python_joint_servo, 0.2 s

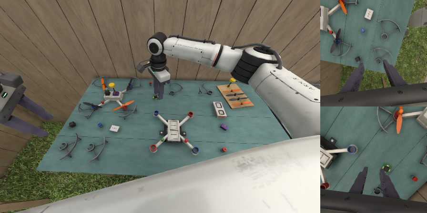R joints 82 21 -85 75 83 -91 -51, 534 -100 83, -1 0 -100, 97 26 -1, 38. L joints 92 71 -85 111 93 -97 -44, 410 350 162, 0 0 -100, -100 -10 0, 60. Torso joints 354. Base. Camera 142 -17 514, 58 -14 -80, -23 -97 0
right.servo_j([1.436, 0.361, -1.476, 1.310, 1.447, -1.587, -0.889])
right.gripper.move(0.038)
left.servo_j([1.607, 1.237, -1.476, 1.938, 1.629, -1.689, -0.768])
left.gripper.move(0.060)
torso.move(0.354)
base.move(0.000, 0.000, 0.000)

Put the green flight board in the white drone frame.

right.servo_j([1.446, 0.254, -1.503, 1.068, 1.448, -1.543, -0.816])
left.servo_j([1.607, 1.237, -1.476, 1.938, 1.630, -1.688, -0.768])
